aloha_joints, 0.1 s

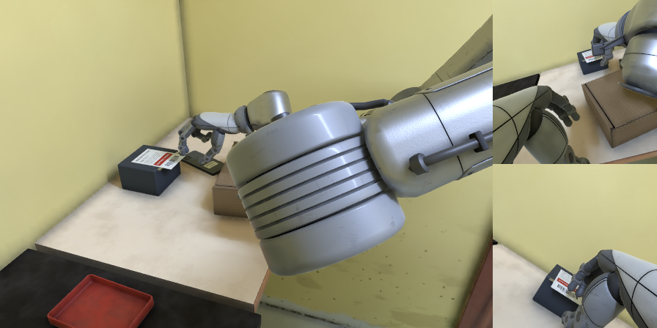R joints 28 11 -33 76 -22 -40 57, 776 -99 101, 48 10 -87, 88 1 48, 31, tips 15 27 134, 25 74 136, 7 74 136, -11 43 71. L joints 61 40 -102 118 11 -71 133, 539 23 92, 3 -31 -95, -98 -17 3, 59, tips 12 -13 134, 26 -89 135, 7 -88 135, -11 -43 71. Torso joints 931. Base. Camera 378 637 544, 29 -82 -50, -94 -33 -1
[1.071, 0.699, -1.773, 2.062, 0.184, -1.236, 2.319, 0.57, 0.012, -0.013, 0.134, 0.026, -0.089, 0.135, 0.007, -0.088, 0.135, -0.011, -0.043, 0.071, 0.482, 0.199, -0.568, 1.327, -0.378, -0.691, 1.000, 0.30, 0.015, 0.027, 0.134, 0.025, 0.074, 0.136, 0.007, 0.074, 0.136, -0.011, 0.043, 0.071, 0.931, 0.000, 0.000, 0.000]

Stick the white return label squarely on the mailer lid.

[1.071, 0.699, -1.773, 2.060, 0.185, -1.234, 2.319, 0.57, 0.012, -0.013, 0.134, 0.026, -0.089, 0.135, 0.007, -0.088, 0.135, -0.011, -0.044, 0.071, 0.517, 0.170, -0.593, 1.183, -0.642, -0.647, 1.207, 0.31, 0.015, 0.027, 0.134, 0.025, 0.075, 0.136, 0.007, 0.075, 0.136, -0.011, 0.043, 0.071, 0.931, 0.000, 0.000, 0.000]
